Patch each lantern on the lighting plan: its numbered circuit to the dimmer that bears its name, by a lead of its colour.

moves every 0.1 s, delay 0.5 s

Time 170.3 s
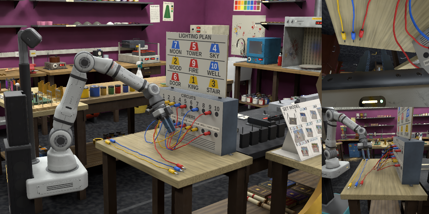C513 R515647750546584470554500584026e407557749

R501526494500507500500
R500519498500504500500
R500509500500502500500
hold
hold
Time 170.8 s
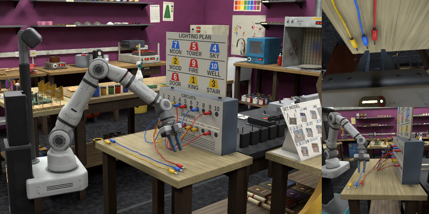C513 R522667730531586460579500561026e428567746

hold
R503503499500499500500
R506508498500497500500
R506516498
R503521499
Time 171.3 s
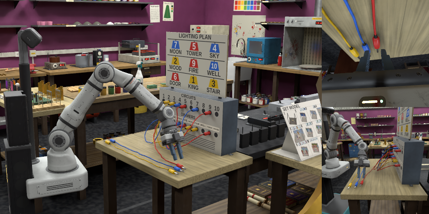C513 R522674729529586458582500557026e431569746

R501520500501500500500
R500515500
R499507500
hold
R500500500
R500500500500500500474
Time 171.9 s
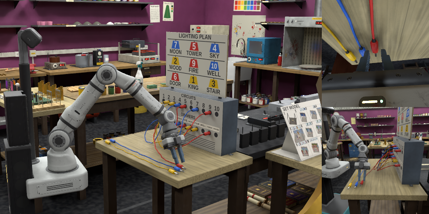C513 R524679728530586459581500559026e434572746

hold
hold
hold
hold
hold
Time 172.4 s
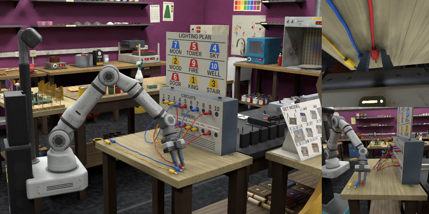C513 R524684728530587460581500559026e436573746

R500499500
R500494500500498500500
R501486500500495500500
R501477500500491500500
R502470500500488500500
R504465500500485500500
R506463501500482500500
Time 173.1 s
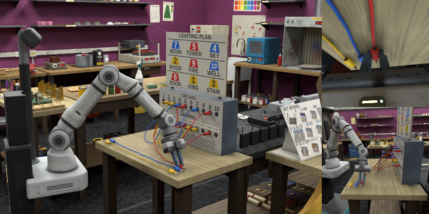C513 R524683728530587460581500559016e436573746

R507464505500481500500
R506465509500481500500
R503467517500480500500
R500468525500480500500
R497469532500480500500
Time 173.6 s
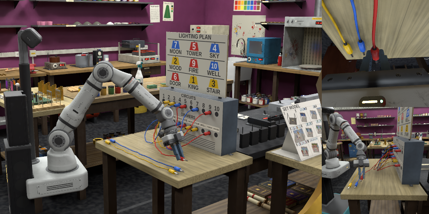C513 R525670728537587467567500574016e426566744

R496470536500480500500
R494470538500480500500
R493471541500480500500
R492471543500480500500
R492471545500480500500
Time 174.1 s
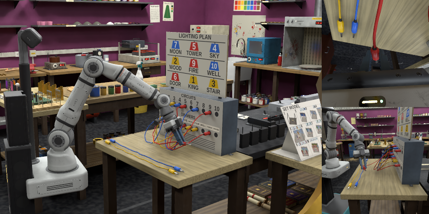C513 R527652737546587481538500593016e416560744

R492472546501480500500
R492473547501480500500
R493475547501480500500
R494476548500480500500
R497480549500480500500
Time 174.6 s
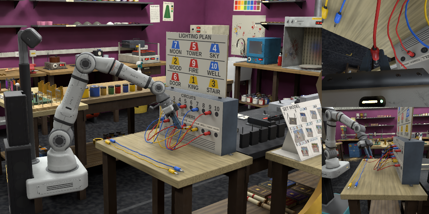C513 R523637757550586498503501600016e406557747

R501485550500481500500
R509496550501482500500
R516506548501484500500
R520515540500486500500
R520517531500489500500
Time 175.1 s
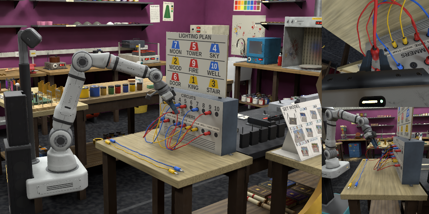C513 R519625779548586514472500596016e403556749

R516514520501492500500
R511510511501494500500
R505505504
hold
hold
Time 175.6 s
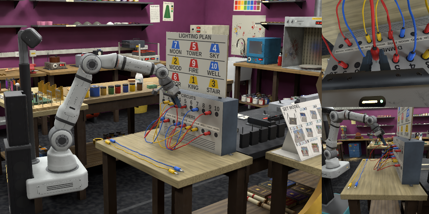C513 R525626805541587528442500582016e417562757

R500500499
hold
R501500500500499500500
R505500502
R509501505499499500500
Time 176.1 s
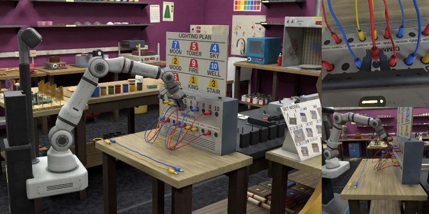C513 R529629810539587532437500577016e421564759

R510501506
R509500507
R509500508
R511500509
R514500510
R514500511
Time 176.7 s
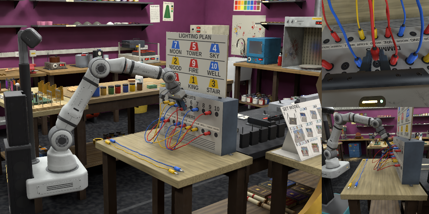C513 R531630811538587532436500577016e424566760

R517501513
R518501514
R517501513
R509501507
R504500503
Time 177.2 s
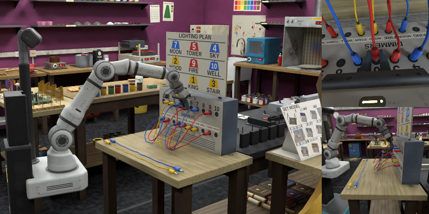C513 R536629815537587532435500576016e429571763

R499500499
R498500498
hold
hold
hold
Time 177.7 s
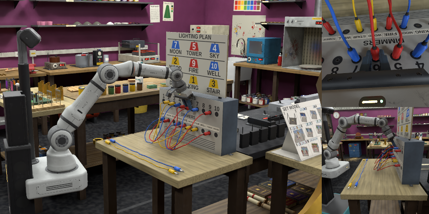C513 R538629817536588530436500577016e432573765

hold
hold
hold
R498500498501500500514
hold
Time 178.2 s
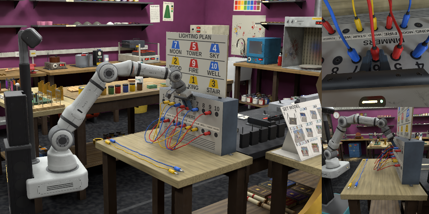C513 R538630817538587531436500577016e430572764

hold
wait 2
R499495498
R496489496
R491480491500501500500
R487474485500504500500
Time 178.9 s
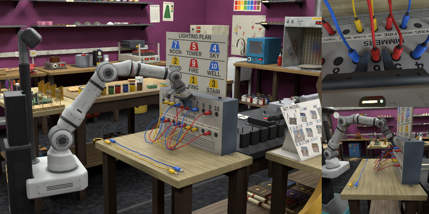C513 R538630816538587532436500577030e430571764

R485472478500510500500
R485477472500516500500
R486485467499519500500
R488493463499520500500
R491502459500520500500
R492509455500520500500
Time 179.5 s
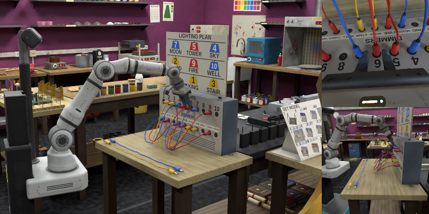C513 R534621812539587531439500579030e424566760

R492514451500520500500
R492517449500520500500
R493520447500521500500
R494523446499521500500
R494525446499520500500
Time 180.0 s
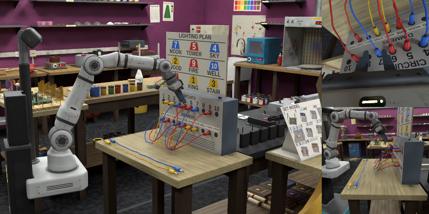C513 R528617793547587516469500595030e412560754

R494525446499520500500
R494526447500520500500
R495528448500521500500
R495530450500521500500
R494530453499520500500
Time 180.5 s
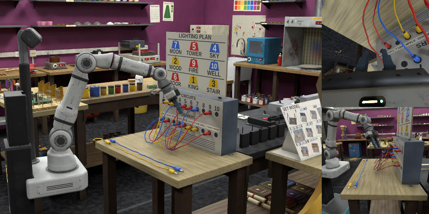C513 R525627766550586498505500600030e407557748

R494532457499520500500
R495535460500520500500
R496539465500520500500
R496543469500520500500
R496543478499518501500
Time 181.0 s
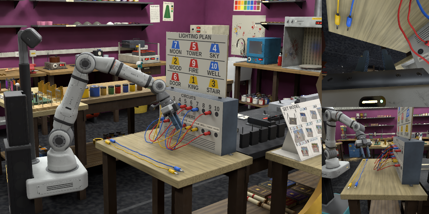C513 R523642740546586480540499592030e410558744

R498541487500514500500
R499533495500509500500
R499524498500505500500
R500512500500503500500
R500504500
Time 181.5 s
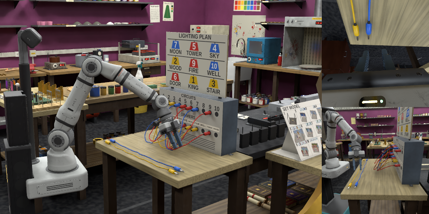C513 R521659722538586467567499574030e419562742

hold
hold
R500504500
R500509500500499500500
R500516499
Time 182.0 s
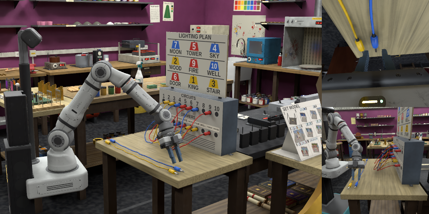C513 R521674719532586461578500563030e429568741

R500519499500499500500
R500517499500499500500
R499513499
hold
R500502500
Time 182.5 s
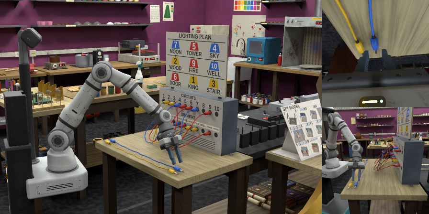C513 R521677719532586461578500563030e431569741

R500500500500500500470
hold
hold
hold
hold
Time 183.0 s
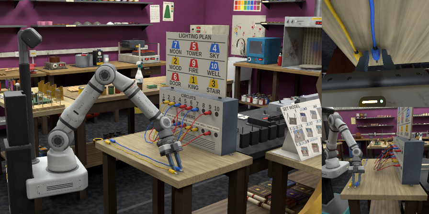C513 R521684718532586461577500564030e433571741

hold
R500499500500499500500
R501493500500497500500
R501486500500495500500
R501477501500492500500
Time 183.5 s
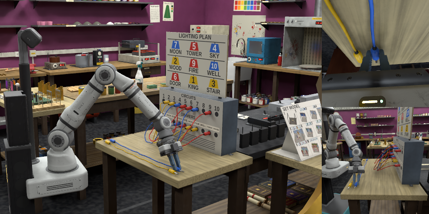C513 R521684718532586461577500564016e433571741

R501472503500488500500
R504467506500484500500
R506467509500482500500
R508468511500480500500
R509469512500480500500
R510469513500480500500
